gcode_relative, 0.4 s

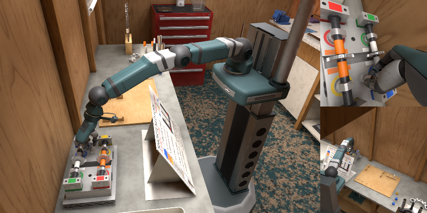R 792 152 130, -15 -22 -96, 87 43 -23, 1, tips 16 35 123, 16 58 125, 6 45 63. Base. Camera 736 914 846, -25 -78 -58, -96 29 2

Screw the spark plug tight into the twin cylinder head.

G91 G1 X0.9 Y-3.3 Z-0.1 A12.9 B12.5 C-44.7 S0.0
